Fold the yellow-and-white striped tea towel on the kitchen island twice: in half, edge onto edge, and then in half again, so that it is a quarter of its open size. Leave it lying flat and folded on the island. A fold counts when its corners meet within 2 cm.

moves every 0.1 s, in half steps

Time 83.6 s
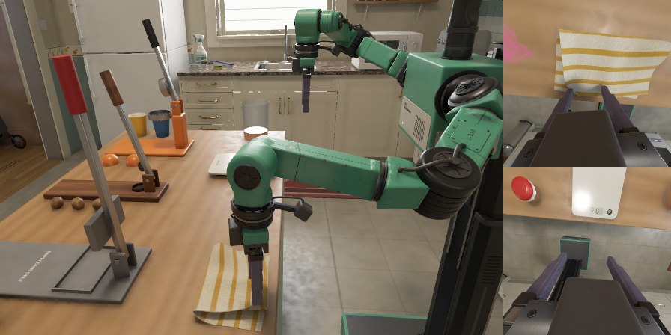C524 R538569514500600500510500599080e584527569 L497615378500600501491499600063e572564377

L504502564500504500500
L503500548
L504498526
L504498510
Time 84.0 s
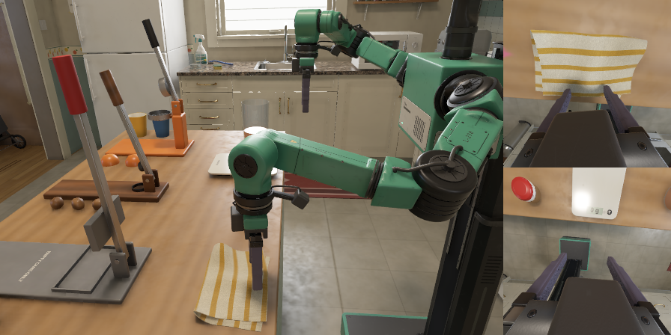C524 R537569514500600500510500599080e584527569 L498615386500600501493499600064e572566378

hold
hold
hold
L502502502
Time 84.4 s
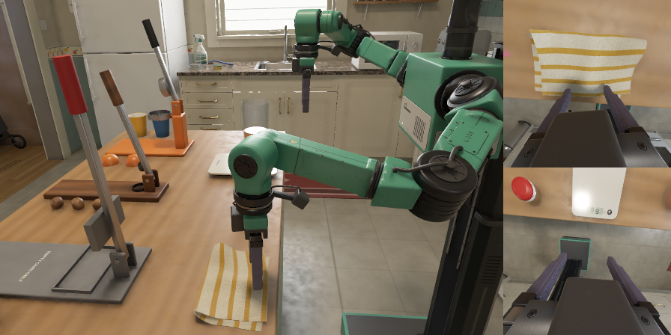C524 R538569514500600500510500599080e584527569 L498616386500600501493499600064e572566378

L502506502
L502508500
L502508500
L502508502
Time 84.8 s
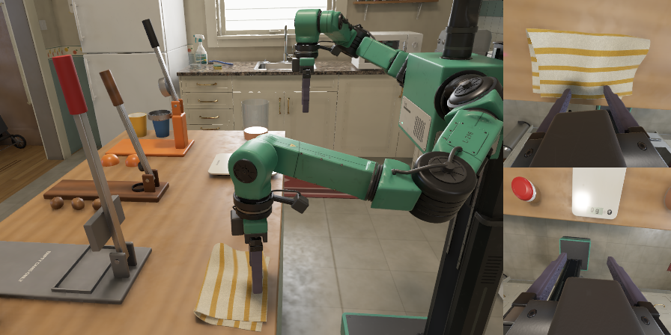C524 R538569514500600500510500599080e584527569 L498618386500600501493499600064e572566378

L502508502
L502508500
L502508500
L504508501
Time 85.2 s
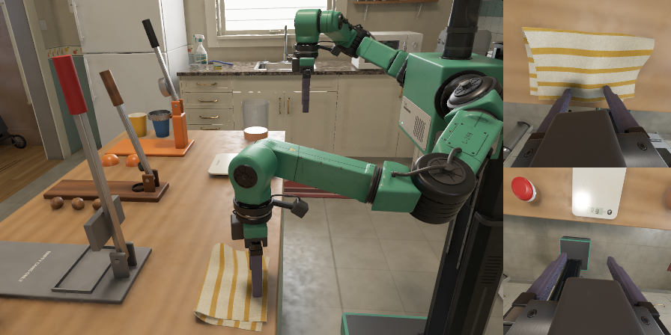C524 R538569514500600500510500599080e584527569 L498620386500600501493499600064e572567379

L504508501
L502498500
hold
hold
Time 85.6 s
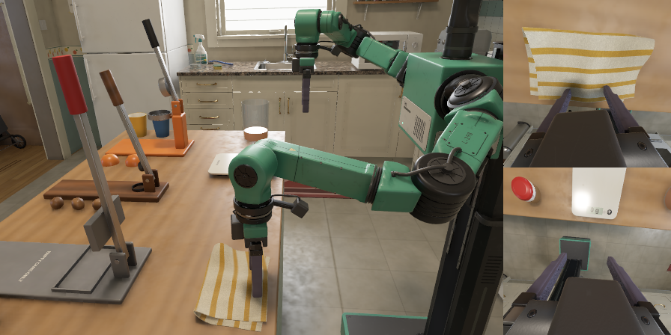C524 R537569514500600500510500599080e584527569 L498620386500600501493499600064e572567379

hold
hold
hold
L504502501
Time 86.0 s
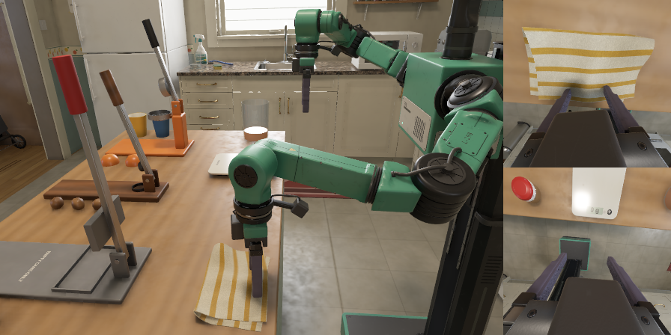C524 R538569514500600500510500599080e584527569 L498620386500600501493499600064e572567379

L504506501500500500492
L504506497
L503506495500500500490
L503506493500500500490
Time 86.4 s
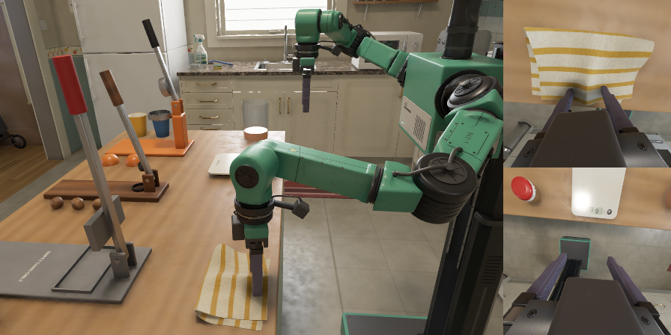C524 R538569514500600500510500599080e584527569 L498620386499600500493500600053e572567378

L503506491502500500490
L502506490
L503506491500500498490
L502506490500500498490
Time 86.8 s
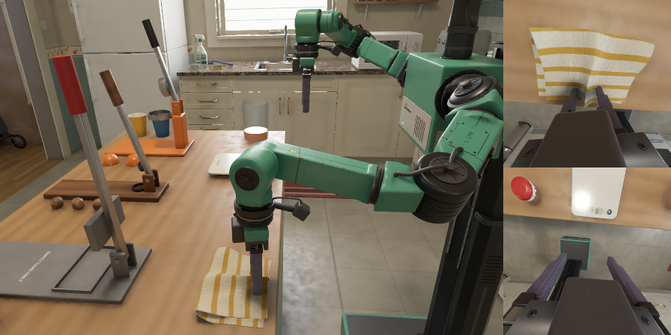C524 R538569514500600500510500599080e584527569 L498620384500600501493499600034e572567378

L503506491
hold
hold
hold
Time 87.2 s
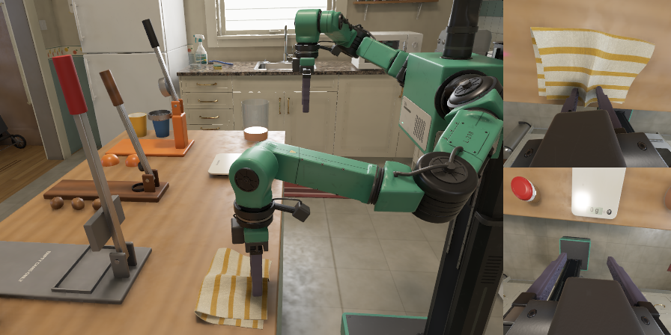C524 R538569514500600500510500599080e584527569 L498620383500600501493499600034e572567378

L504506497498500500503
L503506495496500501507
L501506494
L501506494500500498509
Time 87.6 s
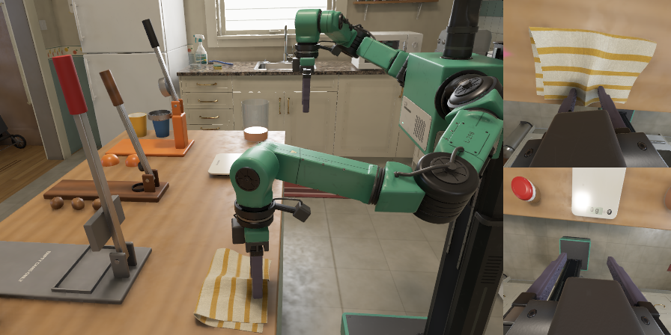C524 R538569514500600500510500599080e584527569 L498620382500600499493501600049e572567378

L501506492
L501506492500500500508
L500506490
L500506490498500500509
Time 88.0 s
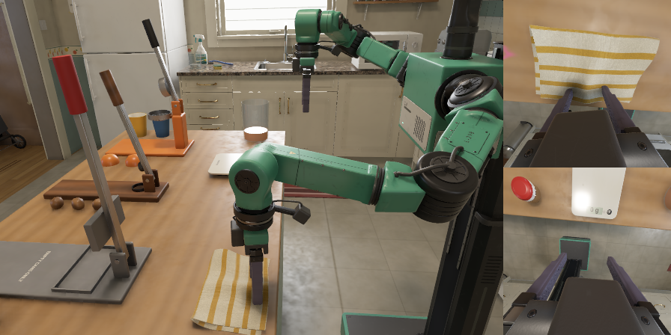C524 R538569514500600500510500599080e584527569 L498620381500600499493500600065e572566378

L500506488
L500506490
L501506492
hold
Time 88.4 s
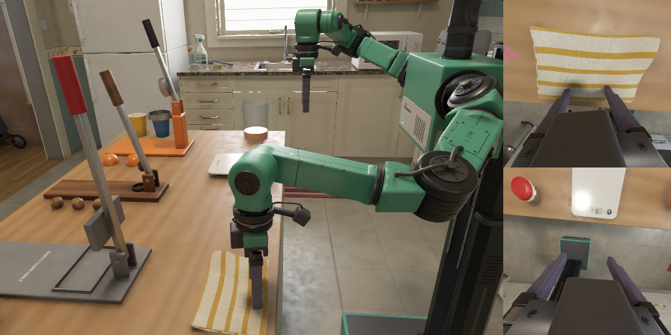C524 R538569514500600500510500599080e584527569 L497620380500600499493500600066e572566378

hold
hold
L502512498
L501516496500500500493
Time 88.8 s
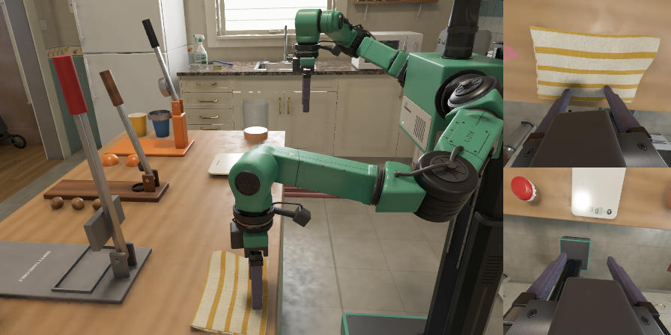C524 R538569514500600500510500599080e584527569 L497620379499600500493500600066e572566378

L499516496
L497516496500498498490
L493516497
L493516497500500498490
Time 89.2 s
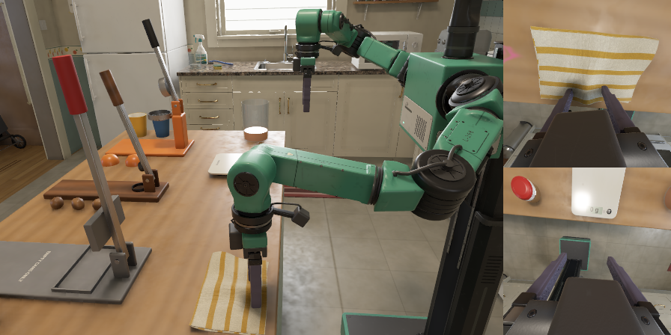C524 R538569514500600500510500599080e584527569 L497620379500600500492500600049e571566379

L491516497
L492516499500500500490
L492516499500500500490
L492516499500500500492
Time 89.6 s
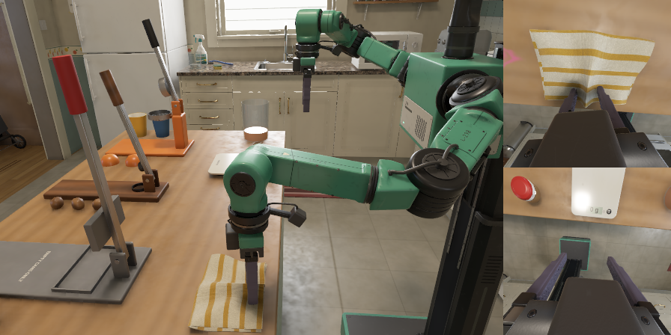C524 R538569514500600500510500599080e584527569 L495620379500600500492500600033e569566380

L492516499
L492516499500500500493
L492516499
L492516499
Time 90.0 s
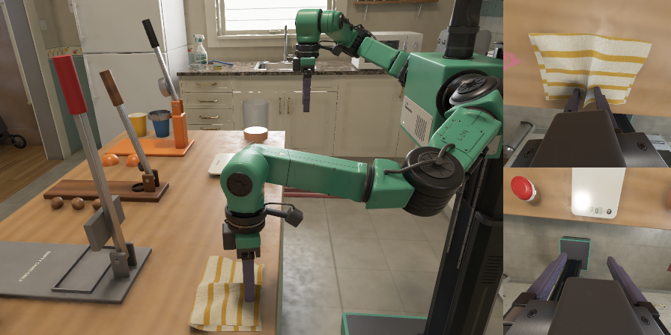C524 R538569514500600500510500599080e584527569 L494620379500600500492500600027e568566382

hold
hold
hold
L498502498
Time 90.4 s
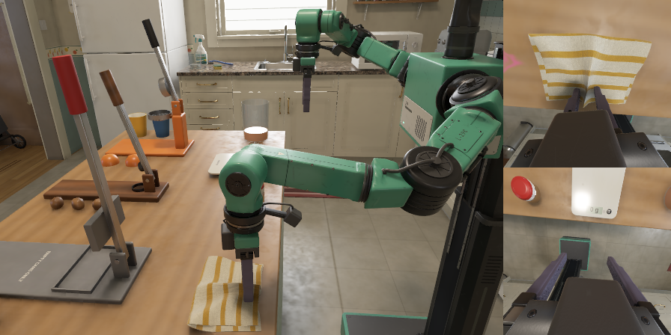C524 R538569514500600500510500599080e584527569 L494620379500600500492500600027e568566382

hold
L500504498500500500503
hold
hold
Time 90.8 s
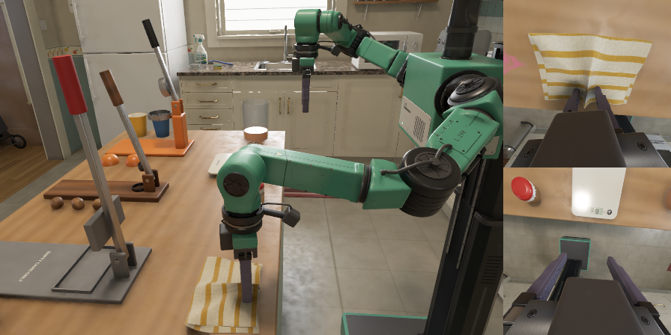C524 R538569514500600500510500599080e584527569 L493620379500600500492500600029e568566382

L502502500500500500497
hold
hold
hold
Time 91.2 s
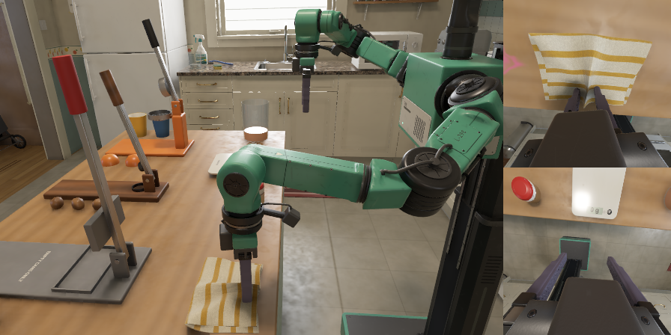C524 R538569514500600500510500599080e584527569 L493620379500600500492500600026e568566382

hold
hold
hold
L504510501
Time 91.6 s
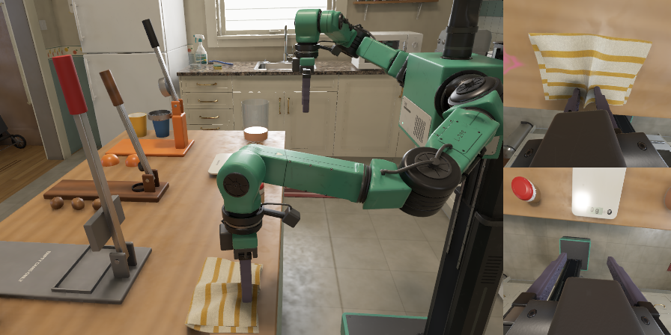C524 R538569514500600500510500599080e584527569 L493620379500600500492500600027e568566382

L504518501
L504522499
L502526500500500498493
hold
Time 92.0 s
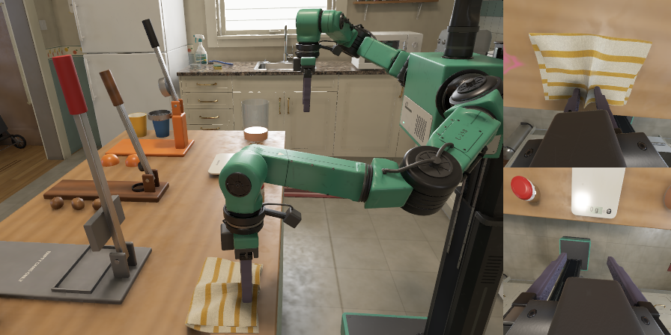C524 R538569515500600500510500599080e584527569 L493620379499600500492500600026e568566382

L502526500502500498490
hold
L504526497
hold
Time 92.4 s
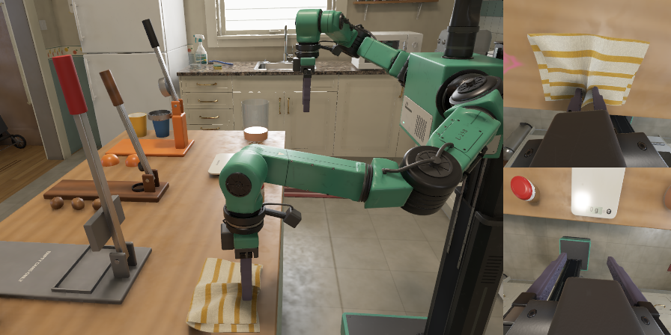C524 R538569515500600500510500599080e584527569 L493620379499600500492500600019e568566382

hold
hold
L502528498500500498490
hold
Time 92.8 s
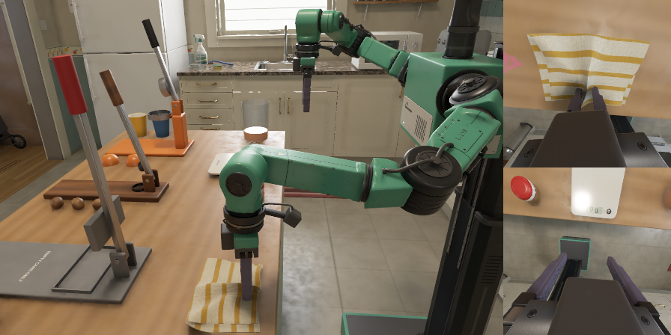C524 R538569515500600500510500599080e584527569 L493620379499600500492500600019e567566382

L502530498
L504530497499500496494
L502530498501500496494
hold
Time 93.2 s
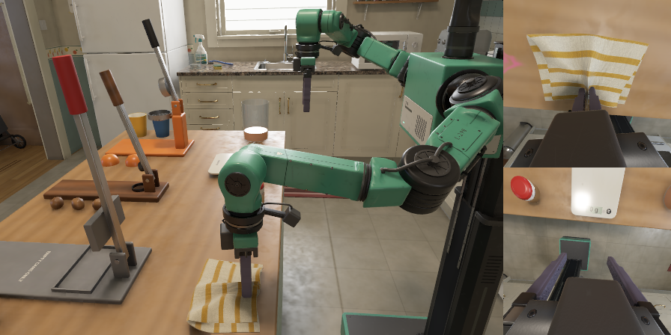C524 R538569515500600500510500599080e584527569 L493620379500600500492500600007e567566383

hold
L503530495
hold
L504530497500500498500
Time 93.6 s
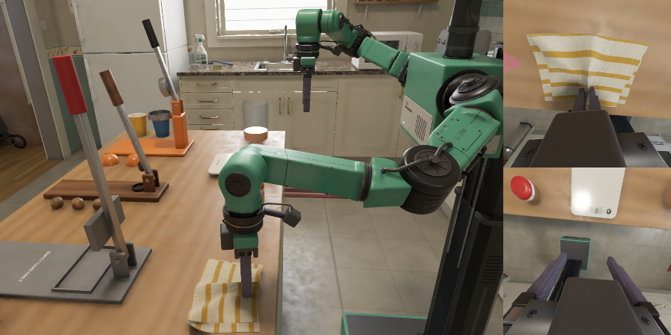C524 R538569515500600500510500599080e584527569 L493620379499600500492500600006e567566383

hold
hold
L504524497
L504518497
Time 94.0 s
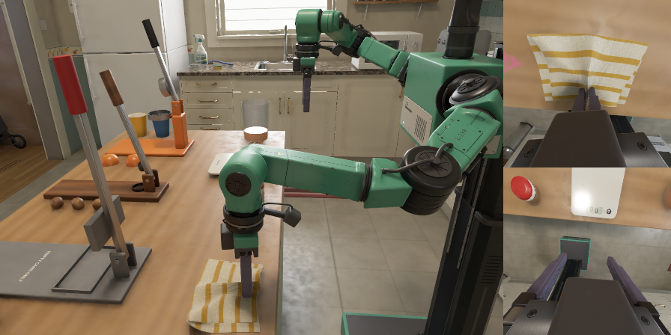C524 R538569515500600500510500599080e584527569 L493620379499600500492500600006e567566382

L504512497
L504508497500500498490
hold
hold
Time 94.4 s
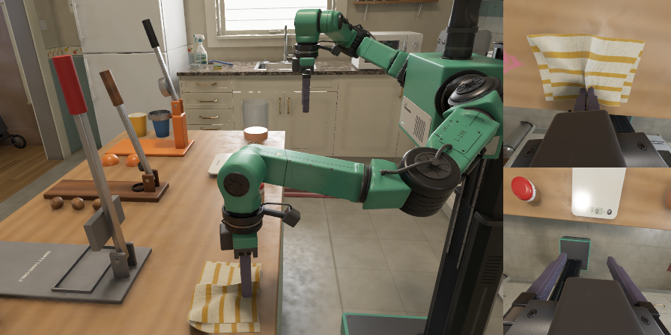C524 R538569514500600500510500599080e584527569 L493620379500600500492500600003e568566382

hold
hold
hold
hold
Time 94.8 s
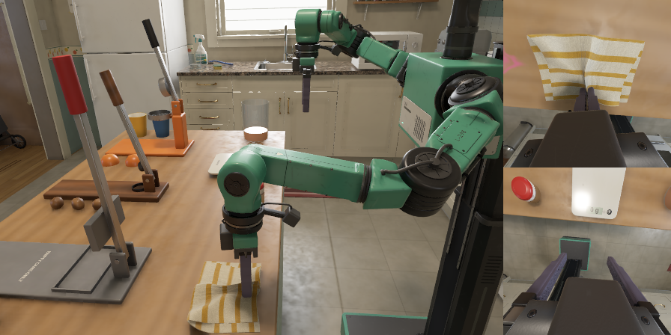C524 R538569514500600500510500599080e584527569 L493620379500600500492500600003e568566382

L504508499500500500510
L504508499500500500518
hold
L504508499500500498527
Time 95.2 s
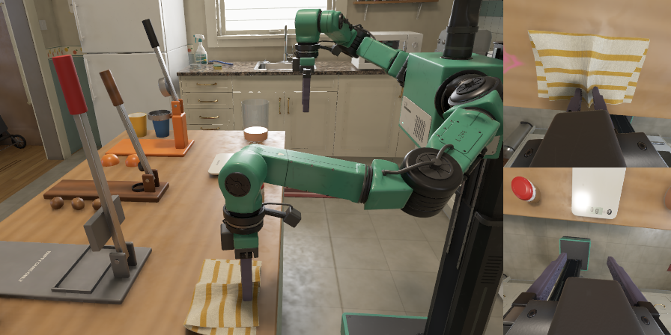C524 R538569514500600500510500599080e584527569 L494620379500600500492500600029e568566382

hold
L502508502500502500510
hold
L502508502502500500510
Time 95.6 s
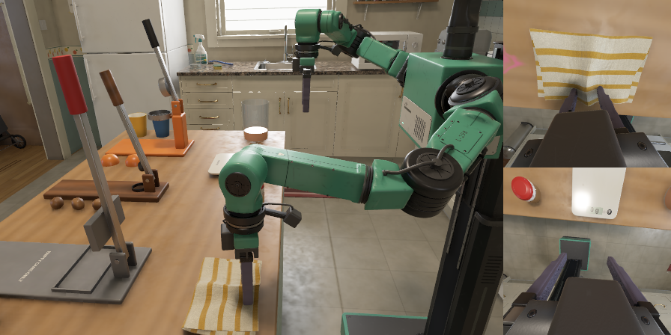C524 R538569514500600500510500599080e584527569 L494620379500600500493500600046e568566382

hold
hold
hold
hold
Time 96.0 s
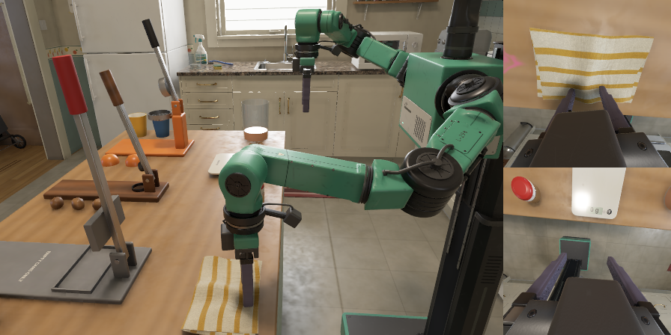C524 R538569514500600500510500599080e584527569 L494620379500600500492500600047e568566382

L500508500
hold
hold
hold
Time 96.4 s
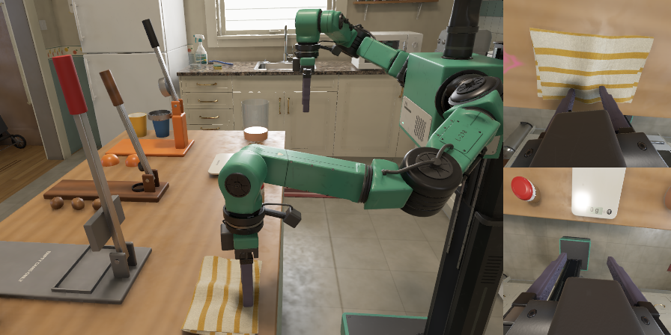C524 R538569514500600500510500599080e584527569 L493620379500600500492500600047e568566382

hold
L502508500500500500508
L502508500500500500515
hold
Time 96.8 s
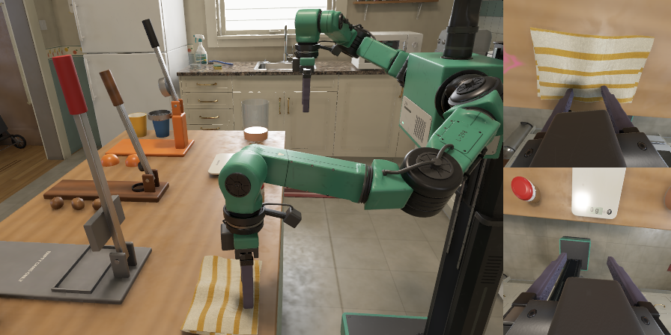C524 R538569514500600500510500599080e584527569 L494620379500600500492500600060e568566382

L502508500500500498510
L502508502
hold
hold
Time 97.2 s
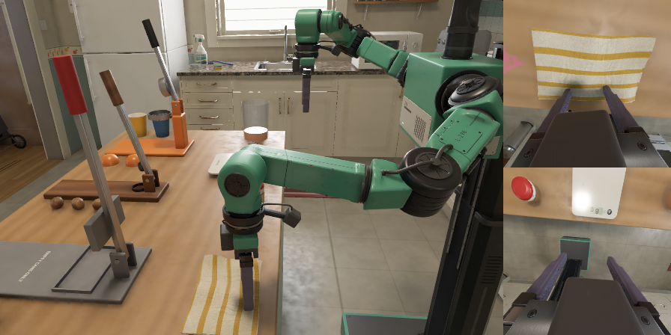C524 R538569514500600500510500599080e584527569 L494620379500600500492500600063e568566382

L503508504
L504508516500500500500
L507508529
L510508541
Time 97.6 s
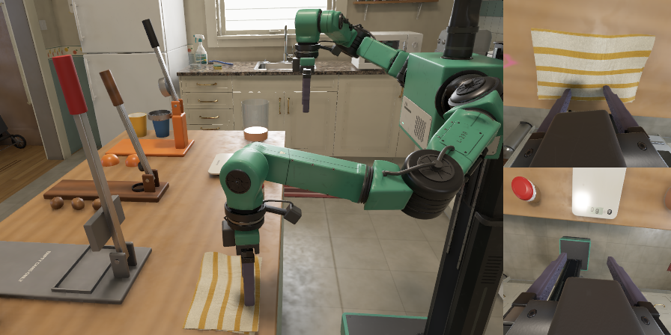C524 R538569514500600500510500599080e584527569 L494620382500600500492500600063e568567382

L513508547
L514508548
L514508550
L514508550
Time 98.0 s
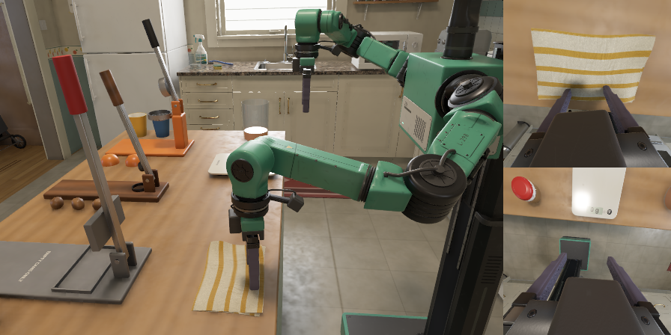C524 R538569514500600500510500599080e584527569 L496620392500600500492500600063e570569381

L514508550
L514508550
L514508550
L514508550
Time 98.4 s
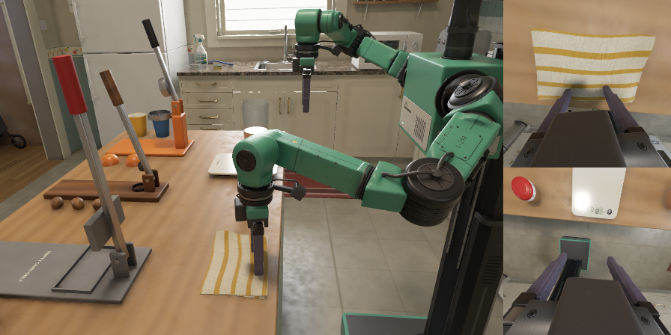C524 R538569514500600500510500599080e584527569 L499620402500600500492500600063e570571382

L514508548
L512508541
L511508533
hold
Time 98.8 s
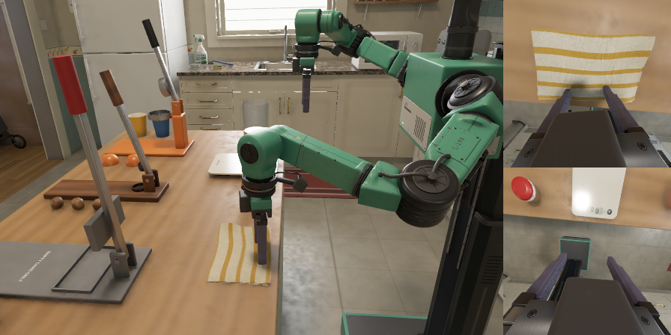C524 R538569514500600500510500599080e584527569 L501620410500600500492500600063e570572384

L505508509
hold
hold
R499512478497496509494 L503500504
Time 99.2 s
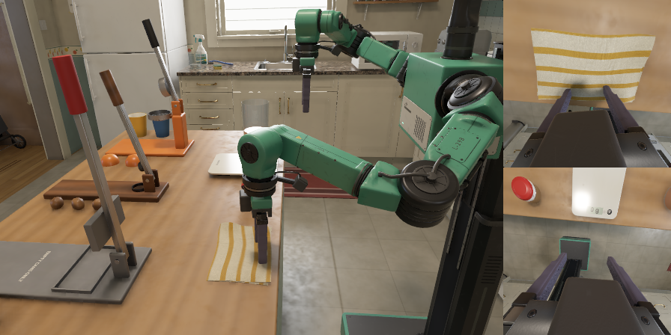C524 R537569513499600500510500599080e584527569 L501620410500600500492500600063e570572384

R495526454495490519485 L503494504
R491532441492488528500 L502488502500506500500
R492536433490486530481 L502484500500512500500
R495538430490486530500 L501488496500518500500
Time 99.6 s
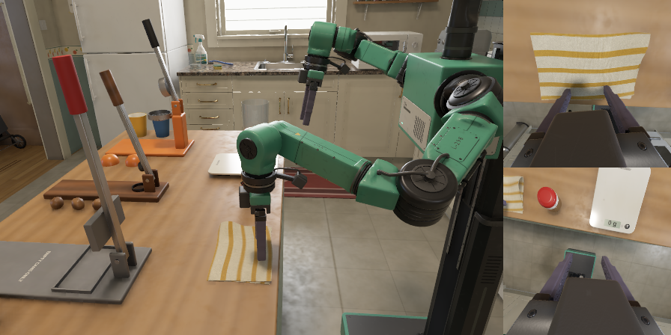C524 R535577500480598494500506600057e583529569 L501618410500600500499500600064e569572384

R493538428491486532492 L501494496500522500500
R491538429489486532500e482516489 L500496498500514500500
R491538429489484532491e480518487
R491538429489484532500e475524482
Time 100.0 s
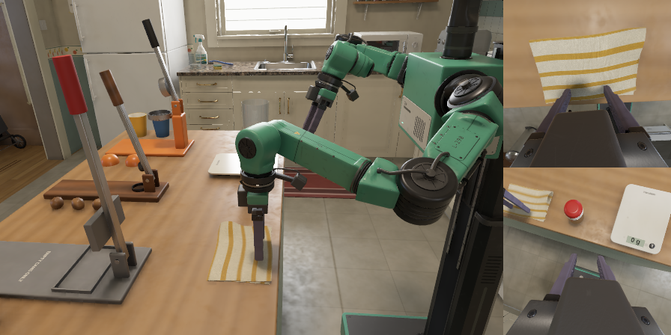C524 R533586484459590484486512598040e578533566 L500617409500600500507500600064e569571384

R493538428489484532492 Le499494496
R493538428489486532500
R493538428491486532491
R493540428491484532500
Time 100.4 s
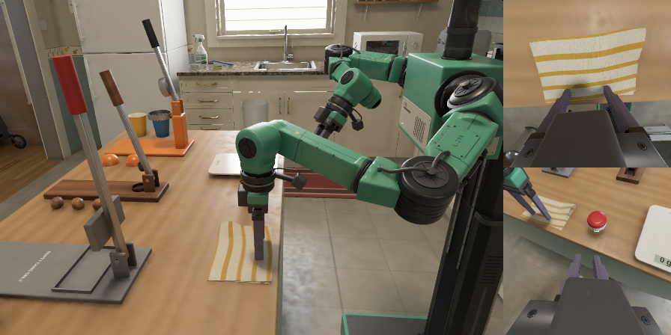C524 R531594468442577473473513595023e571540559 L500617409500600500507500600064e569570383

R495540430489484532494
R495540430489486532500
R497540430491486532496
R499542427491484532500e482554448
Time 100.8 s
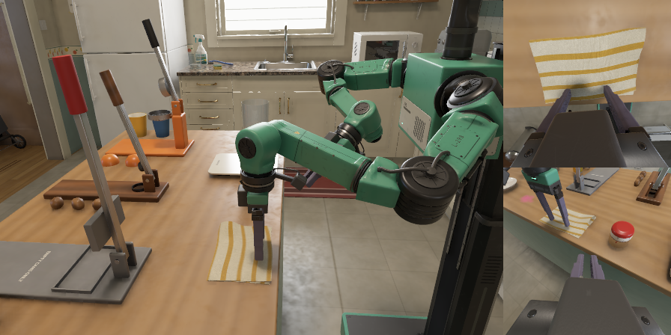C524 R530603452430559461459512591013e565553549 L500617409500600500507500600064e569570383

R499542427489484532497e487552445
R499542429489484532500e493554444
R501544431491484532500e499556443
R503544429491484532500e505556439
